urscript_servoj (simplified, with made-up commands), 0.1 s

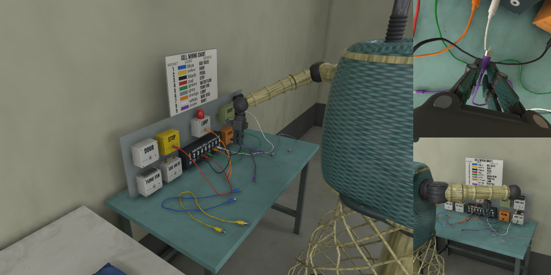R joints 85 52 74 102 -99 -69 45, 735 -276 112, 5 1 -100, 12 -99 -1, 13. Torso joints 754. Base. Camera -26 971 775, 58 -71 -40, -79 -61 -3
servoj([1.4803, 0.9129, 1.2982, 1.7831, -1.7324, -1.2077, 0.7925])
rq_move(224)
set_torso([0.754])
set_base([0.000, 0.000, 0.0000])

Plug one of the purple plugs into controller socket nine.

servoj([1.4502, 0.8576, 1.3037, 1.6570, -1.7357, -1.1811, 0.8271])
rq_move(255)
set_base([0.000, 0.000, -0.0002])
